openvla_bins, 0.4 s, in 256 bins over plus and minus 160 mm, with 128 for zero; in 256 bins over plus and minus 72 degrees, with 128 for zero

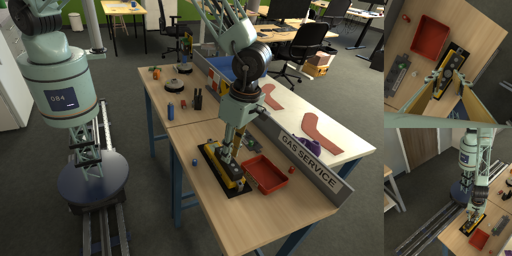R 137 91 766, -6 78 63, -70 42 -58, 34. Camera 646, 5 -78 -62

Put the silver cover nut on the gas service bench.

128 127 127 127 143 140 49
